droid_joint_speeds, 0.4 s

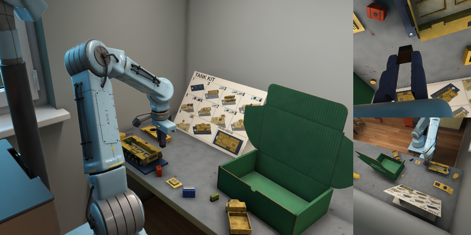R joints 100 -28 121 114 13 64 -6, 410 250 120, 1 1 -100, 10 99 1, 19. Torso joints 430. Camera -233 -529 663, 62 67 -41, 73 -68 1

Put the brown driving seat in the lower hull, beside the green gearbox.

[0.02, 0.03, 0.19, -0.09, -0.11, 0.01, -0.47, 0.78, -0.002]
